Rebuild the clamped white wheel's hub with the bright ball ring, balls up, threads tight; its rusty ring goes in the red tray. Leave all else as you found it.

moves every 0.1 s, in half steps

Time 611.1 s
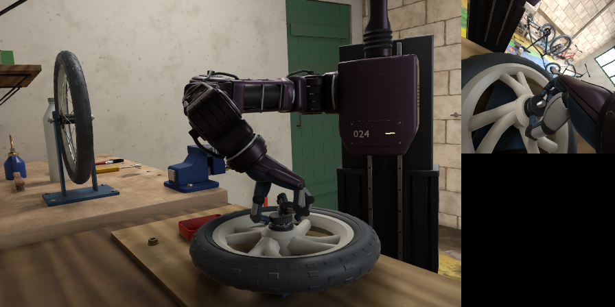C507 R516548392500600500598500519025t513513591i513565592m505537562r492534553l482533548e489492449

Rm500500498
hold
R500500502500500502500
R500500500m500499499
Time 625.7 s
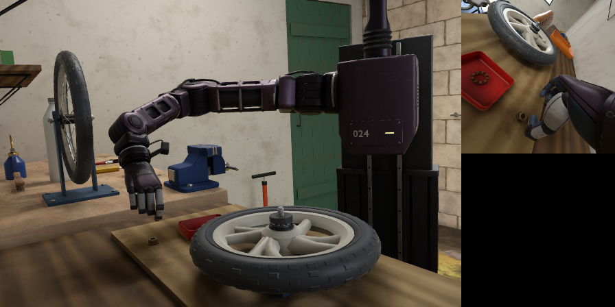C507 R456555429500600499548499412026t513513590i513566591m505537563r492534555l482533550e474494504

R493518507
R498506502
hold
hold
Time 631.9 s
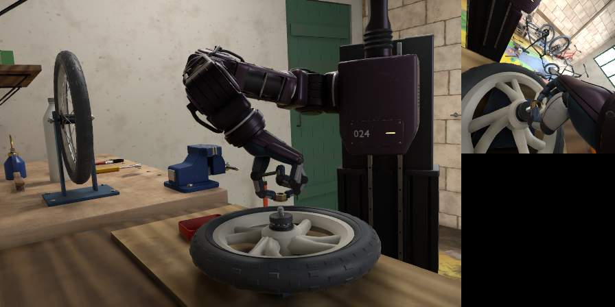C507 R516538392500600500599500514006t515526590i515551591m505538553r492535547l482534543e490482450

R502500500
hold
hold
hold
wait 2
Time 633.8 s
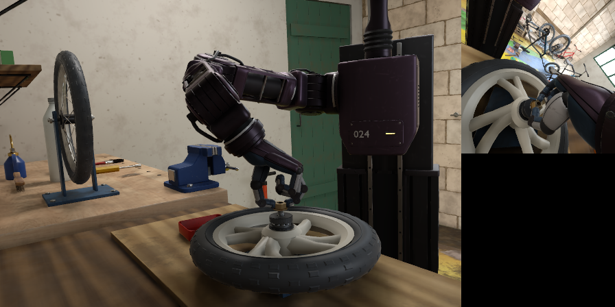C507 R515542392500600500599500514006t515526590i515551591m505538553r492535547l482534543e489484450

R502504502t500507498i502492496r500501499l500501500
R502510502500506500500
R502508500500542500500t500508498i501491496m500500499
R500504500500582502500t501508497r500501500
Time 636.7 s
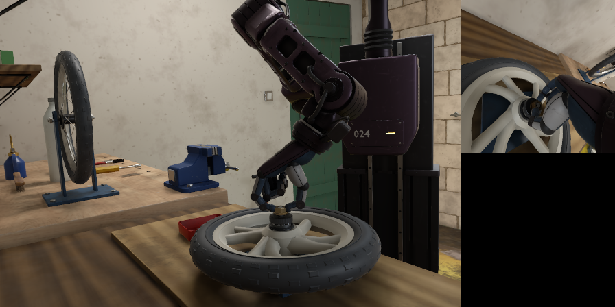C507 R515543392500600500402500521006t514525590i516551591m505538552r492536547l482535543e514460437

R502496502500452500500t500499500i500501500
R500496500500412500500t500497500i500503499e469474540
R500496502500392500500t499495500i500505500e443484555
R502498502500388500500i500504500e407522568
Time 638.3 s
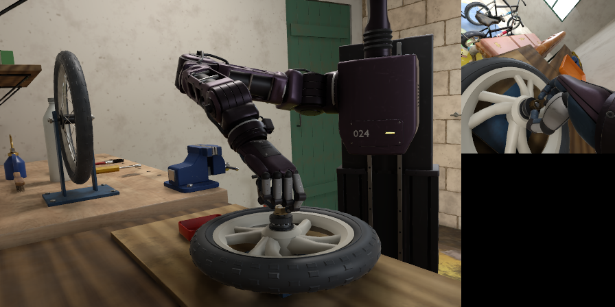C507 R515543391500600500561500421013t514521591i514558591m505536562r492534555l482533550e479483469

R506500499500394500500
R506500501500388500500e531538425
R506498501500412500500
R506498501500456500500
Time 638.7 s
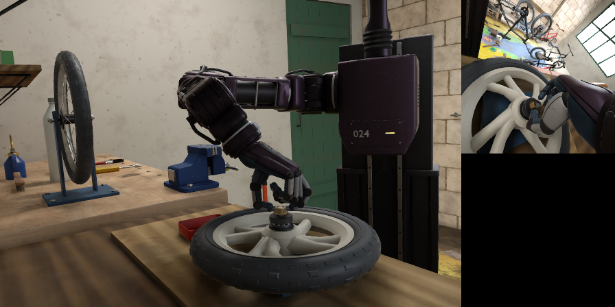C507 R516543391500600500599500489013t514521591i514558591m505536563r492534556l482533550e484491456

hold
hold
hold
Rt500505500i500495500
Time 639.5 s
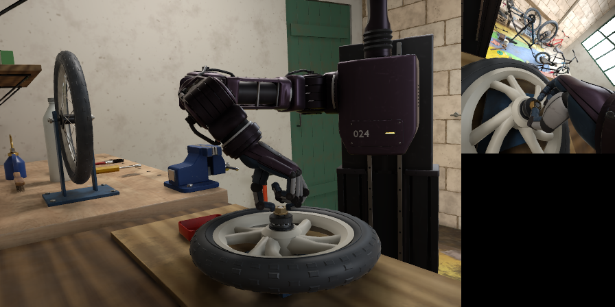C507 R515543391500600500600500493008t514525591i515553592m505536563r492534556l482533550e485492455

R504500501500510502500t500504497i501494497m500500497r500500498l500500498
R502500500500548500500t501508496i502492496r500500497l501500498e481486538
R500500500498586500500m500500497
R498498502498602500500t501508498i501493498m500500497r500500498l501501498
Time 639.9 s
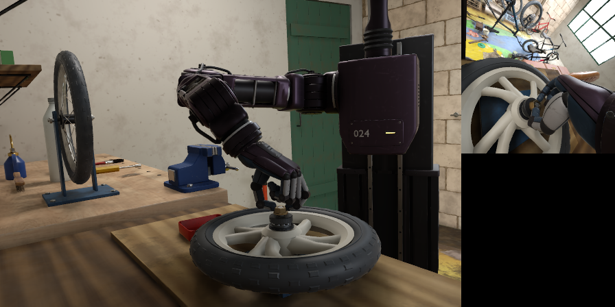C507 R515543391500600500595501470006t514525589i516551590m505536560r492534553l482533548e481489462

R500500502500604500500r500500498e485446553
R500500502500592500500m500500497r500500498l500500498
R502500502500576498500r500500498l500500498
R503502504500568498500e513450504
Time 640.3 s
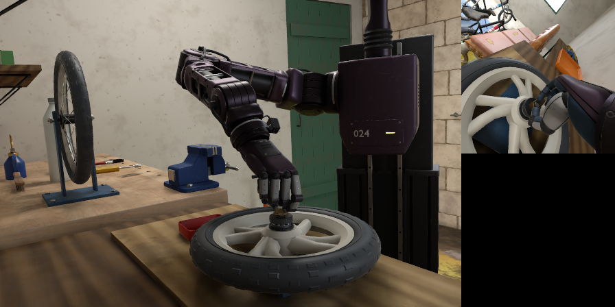C507 R515543391500600500547501412005t514526590i515551591m505536556r492533551l482533546e480477469

R503502504500568500500i501493496m500500498r500500498l500500498e505480503
R503502504500574502500e494520501
R502502502500578500500
R502500502500590500500m500501499r500501499l500501499
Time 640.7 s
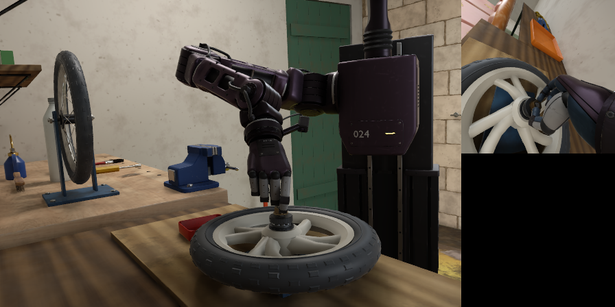C507 R515543392500600501497501400005t514526590i515552591m505536554r492533549l482533544e481477469

R502500502500604502500
R504500501500610502500e543476425
R505500503500610502500e572440414
R505502503500612502500m500500499r499501499l500501499e597420409
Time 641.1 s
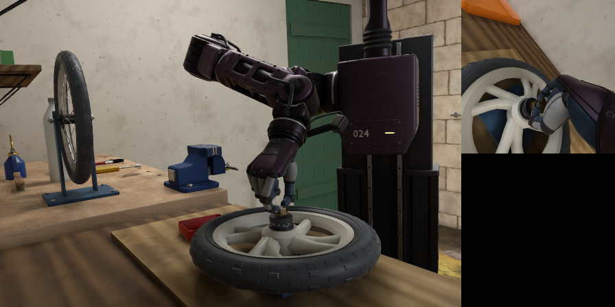C507 R515543392501600500428501431006t514526590i515552591m505537553r492534548l482534543e490471455

R505500503501612504500e612424414
R504500501503612504500e614444424
R502500502502610502500e598472437
R504498501500578502500e564490460
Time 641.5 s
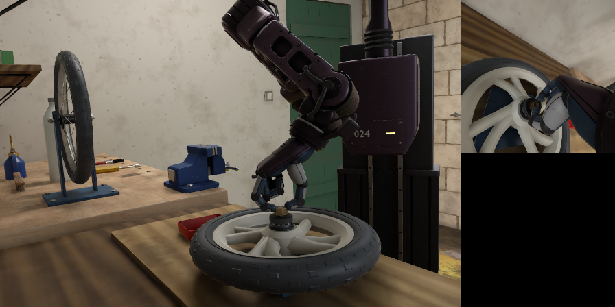C507 R515543392500600500400500505006t514526590i515552591m505537552r491535547l482535542e512460439

R504498501500536502500
hold
hold
R502500502500498500500t501504498i501495497r500501500
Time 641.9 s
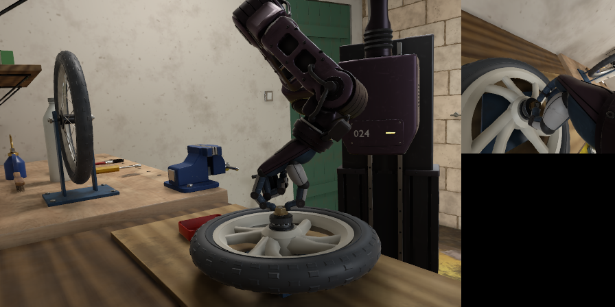C507 R515543392500600500402500521006t514526590i515552591m505537552r491535547l482535542e515460437

R502500502500490500500t500501500i500499500r500501500
R502500500500452500500t500498500i500502500r500499500
R500500500500412500500t499496500i499504500r500499500
R500500500500392500500t499495501i499505500e439490556
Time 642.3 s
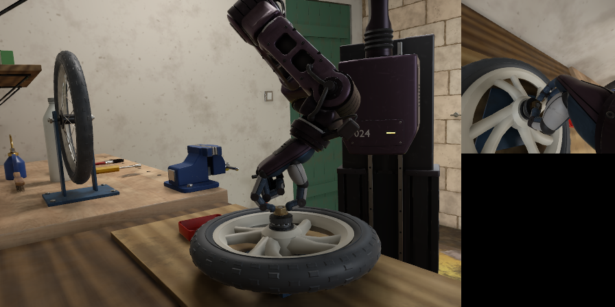C507 R515543392500600500400500497008t514525590i515553591m505537552r491535547l482535542e511457441

R502500502500388500500t499497500e413518567
R504500499500388500500t500499500m500500502r500500501l500500501e387554582
R502500500500388498500i500501500m500500505r500500503l500499503e383582593
R498498498500390498500m500500506r500499503l501497504e405578593
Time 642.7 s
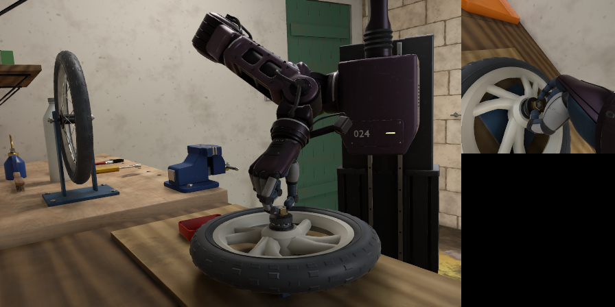C507 R515543392500600501442501419013t514521590i514557591m505537555r492535548l482535543e490466457

R498498498498392500500m500500505r500499505l500499503e433564581
R502498500498402500500m500500504
R502500500498416498500m500499504r500500503l500500501
R502498498500424498500l500500501
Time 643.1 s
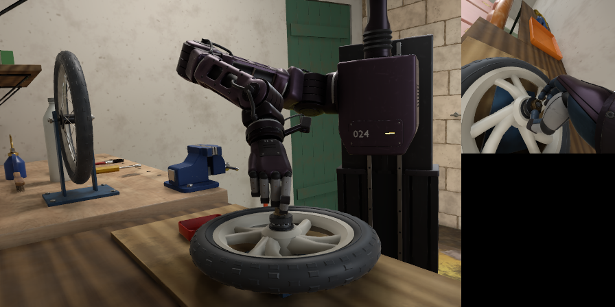C507 R515543392499600501502501400013t514521590i514558591m505537560r492534553l482534546e481474469

R502498498500428500500r500500502l500500501
R501498496498430500500l500500501
R502500498498430500500l500500501
R502500500500418500500l501500501
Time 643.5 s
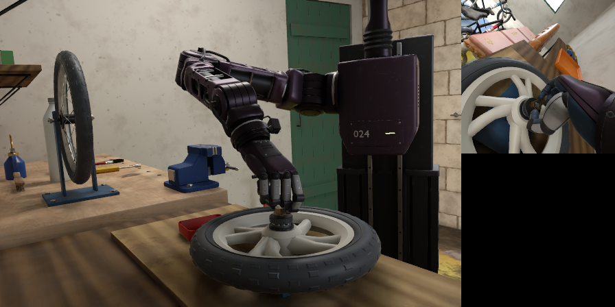C507 R515543391499600500552501415013t514521590i514558591m505536562r492534555l481533548e480481469

R504500501500402500500l501500501e505556462
R506500501500394498500l501499502
R506498499500390498500l500500501e533530427
R506498501500420500500l500500501
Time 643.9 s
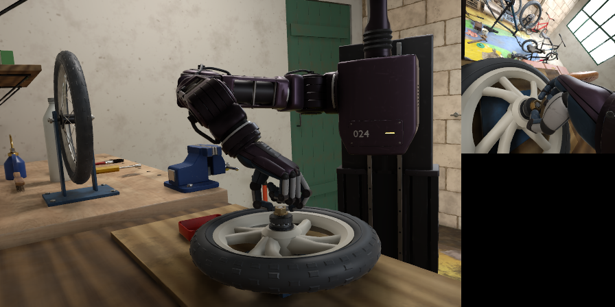C507 R515543392500600500598500479013t514521590i514558591m505536562r492534555l482533550e483491458

R506498501500464500500
hold
R500500502
R502500500500500502500t500502500i500498500
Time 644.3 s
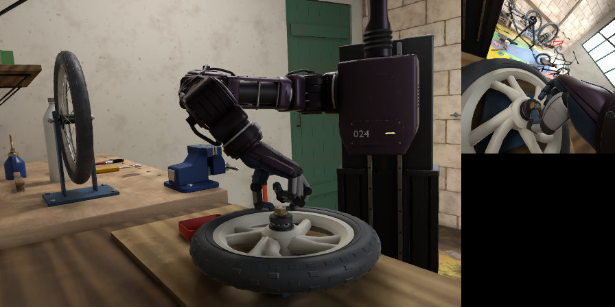C507 R516543392501600500600499495013t514521590i514558591m505536562r492534555l482533550e485491455

Rt501505500i501495500
R502498500500502502500
Ri500495500
R502500502500504500500t500499500i499500500
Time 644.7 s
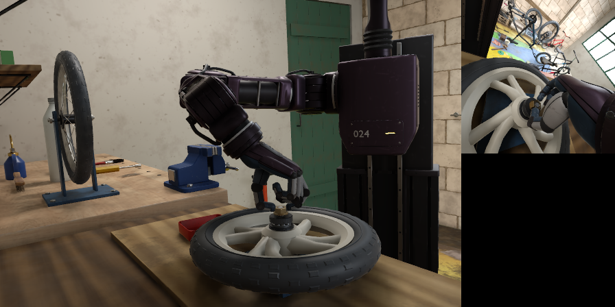C507 R515543391500600500600500494007t514525591i515553591m505536562r492534555l482533550e485491455

R504500501500504500500t500501499i500498499m500500499r500500499l500500499
R502500502500506500500t500505497i501495497m500500497r500500497l500500498
R502498500498534500500t501507497i502493497
R500500500500576502500t501507497i501493497m500500497l501500498e472478558
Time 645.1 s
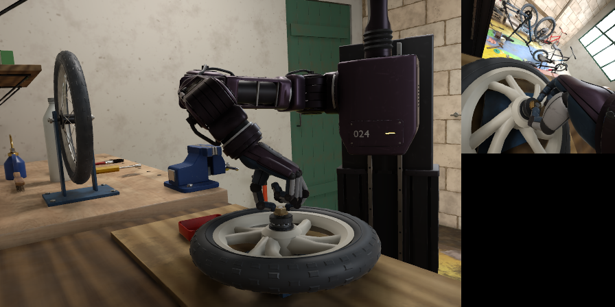C507 R515543391500600500598500483006t514525590i515551590m505536560r492534553l482533548e484491457

R500498502500600502500t501508497i501493497m500500497r500500498l501501498
R500500502500604500500r500500498
R500500502498596498500m500500497r500500498l500500498e493442542
R502500502498580500500r500500498l500500498
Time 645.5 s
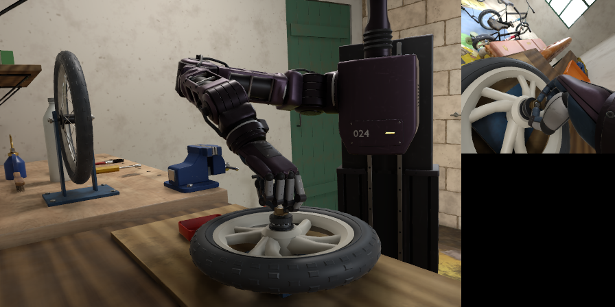C507 R515543391499600500568501427005t514526590i515551591m506536557r492534551l483534546e480481469

R502500502500572500500
R503500504500568500500m500500498r500501498l500500498e509468503
R503500504500572500500e495512505
R503500504500576500500e491532497
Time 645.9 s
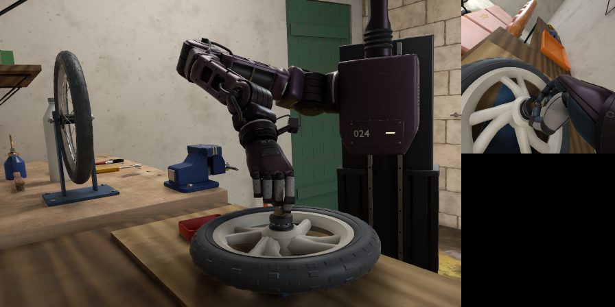C507 R515543392500600500522500403005t513526590i515552591m506536555r492534549l482534544e481474470

R502500502500586500500m500501499r500501499l500501499
R502500502500598502500
R502500502500608502500e535488433
R504500501500612502500e560456416
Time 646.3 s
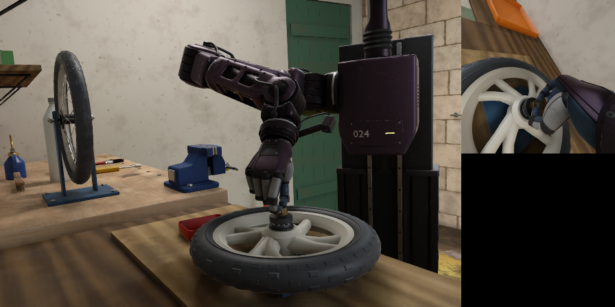C507 R515543392501600500448501414006t514526590i515552591m506537553r492535548l482535543e484476461

R505500503500612502500r499501499e587430409
R505500503501614504500e606424412
R505500503503612504500e618434420
R502500502500612502500e606460432
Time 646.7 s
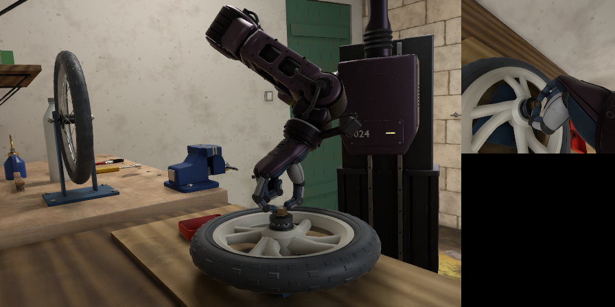C507 R515543392501600500402501479006t514526589i515552591m506537553r491536547l482535543e504462443

R504498501500592502500
R504498501500548502500
hold
R502498502500502502500
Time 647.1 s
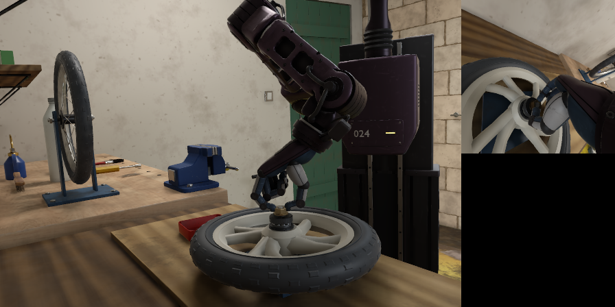C507 R515543392500600499402500520006t514526590i515552591m506537553r491536547l482535543e513461437

hold
Rt501504499i501495498e508494499
R502500502500498500500t500501500i500499500
R502500500500476500500t500498500i500502500e503484508
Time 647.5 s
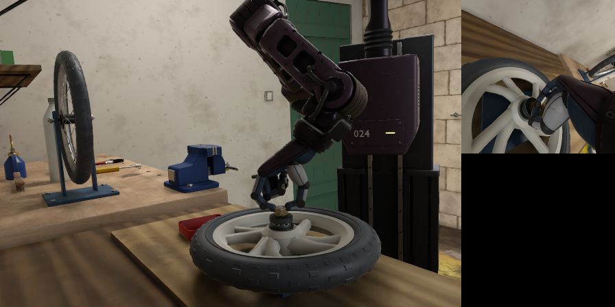C507 R515543392500600500402500521006t514526590i515552591m506537553r491536547l482535543e514461437

R500500500500436500500t499496500i499504500
R500498500500404500500t499495501i499504500
R500498502500390500500t500497500e428502560
R502500500500386500500i500502500m500499503r500500501l500499502e394538576
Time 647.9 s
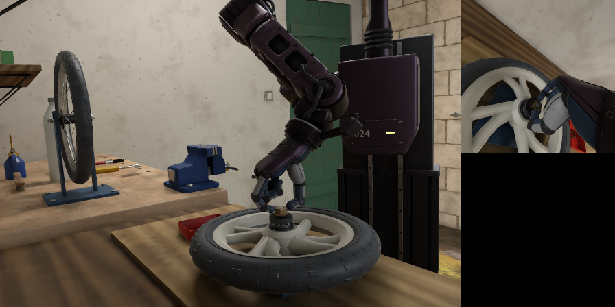C507 R515543392500600500408500460013t513522590i514556592m506537553r491536547l482535543e506457445

R502500500500388500500i500502500m500500505r500498505l500498505e382572587
R500498498498390500500m500500505r500499504l500499504e395580592
R500498498498390498500t500499501m500500505e420570588
R502498500498396498500m500500504r501499503l501500501
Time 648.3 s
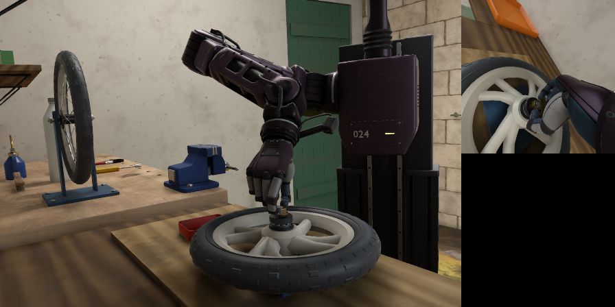C507 R515543392500600501466501406013t514521590i514558592m506537559r491535551l481533547e485472463

R502498500500408500500m500500503l501500501
R502500498500420500500r500499503l501500501
R502500498500426498500m500500501l500500501
R500498498498430498500l500500501
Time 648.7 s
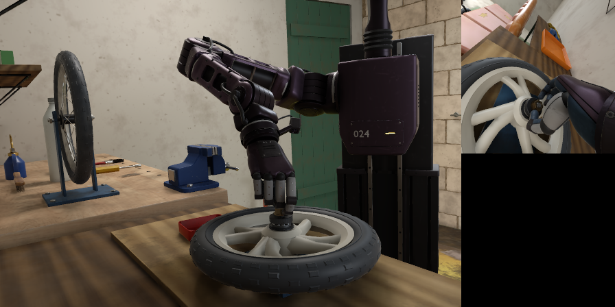C507 R515543392500600501528501404014t514521591i514558592m506537562r492533554l482533548e482473469

R500498498498432500500r500500501l500500501
R502500498500428500500l500500501
R504500499500414500500
R506498499500400500500l500500501e509552460
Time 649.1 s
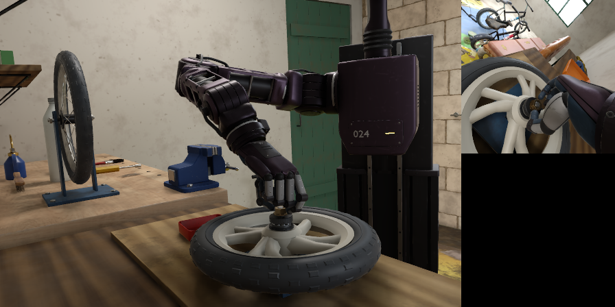C507 R515543391499600501567501426014t514521591i514558592m506537562r492533555l482533549e480485467

R506498501500390500500
R506498501500396498500e533530427
R504500501500432498500
hold
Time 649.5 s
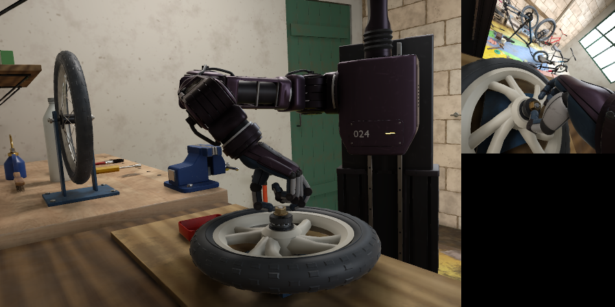C507 R516543391501600500599499490014t514521591i514558592m506537562r492533555l482533550e485491455

hold
R502498502
Rt500505500i500495500
hold
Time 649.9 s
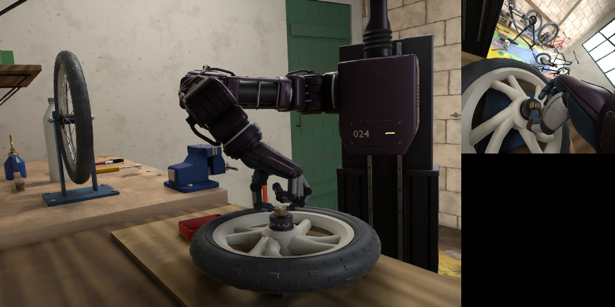C507 R516543391501600500600499495013t514521591i514557592m506537562r492533555l482533550e485491455

R502500502500502502500t501504500i501495500
R502500502500504502500i501495500
Rt500500499i500498499
R502498500500504500500t500503498i500496498m500500498r500501498l501500498
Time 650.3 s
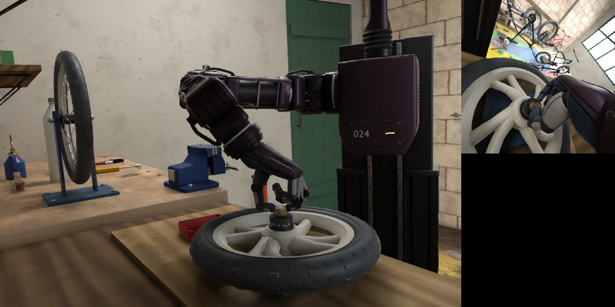C507 R515543391500600500600500493007t514525591i515552592m506537562r492533555l482533550e485491455

R502498500500510500500t501506496i501494496m500500497r500500497
R502500500498548500500t501506497e480488536
R500500502498586500500t501508497i502492497m500500497r500500498l501500498
R501498504500602500500r500500498e473462566
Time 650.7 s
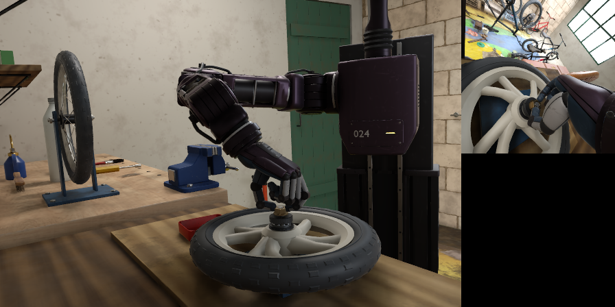C507 R515543391499600500595501469006t515525589i515551590m506537559r492533553l482533548e481489462

R500500502500602500500i501492497m500500497r500500498l500500498
R502500502500590500500r500500498l500500498
R502500502498574498500e512432512
R502500502500568500500m500500498r500500498l500500498e518434501
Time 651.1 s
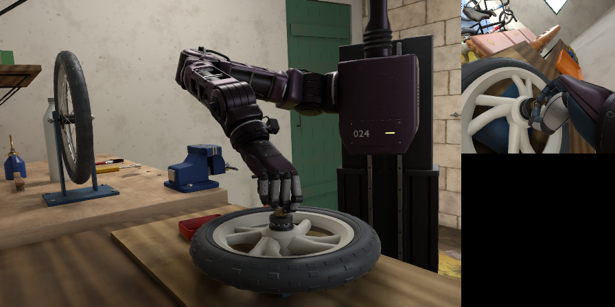C507 R515543391500600500548500412006t514526590i515551591m506537556r492533550l482533545e481476469

R503502504502568500500e508472501
R503502504500570500500e492520503
R503502504500576500500m500501498r500501499l500501499
R502500502500586502500
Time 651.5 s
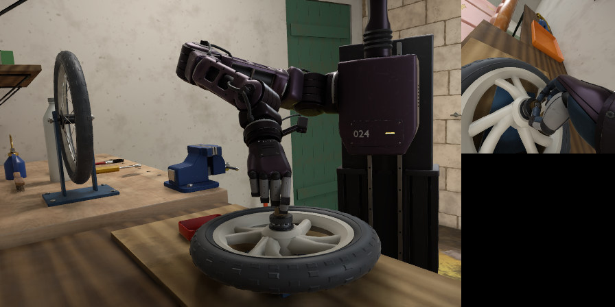C507 R515543392500600500506500400006t514526590i515552592m506537554r492533549l482533544e481475469

R502500502500598502500
R503500504498608502500e536490432
R505502503500612502500r499501499l500501499e562460416
R505502503500612502500e589434409
